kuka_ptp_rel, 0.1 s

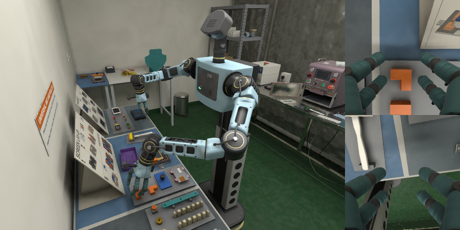R joints 34 66 -36 116 76 -102 138, 395 -310 145, -9 1 -100, -15 -99 0, 42, tips 19 -29 131, 19 29 131, -19 29 131, -19 -29 131. L joints 48 41 -58 86 44 -69 128, 601 235 66, 42 -1 -91, -1 -100 1, 45, tips 19 31 131, 19 -30 131, -19 -30 131, -19 31 131. Torso joints 787. Base. Camera 685 845 708, -36 -82 -45, -92 40 -1

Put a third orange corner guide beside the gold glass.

R: GRIP(42.1)
L: GRIP(44.6)
